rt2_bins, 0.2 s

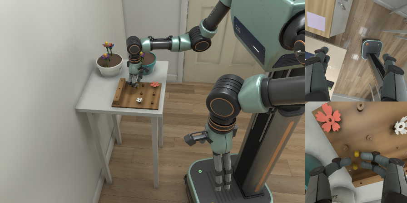R 483 -353 41, 0 0 -100, 59 81 0, 19, tips 0 -19 129, 12 17 131, -12 18 131. L 372 361 336, 0 0 -100, 0 -100 0, 126, tips 0 75 145, 12 -74 147, -12 -74 147. Base. Camera 586 712 931, -12 -71 -69, -98 19 -2

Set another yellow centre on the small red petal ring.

0 128 128 125 127 127 129 216 128 128 128 128 128 128 128 128 128 128 128 128 128 128 128 0 128 128 128 128 128 128 128 128 128 128 128 128
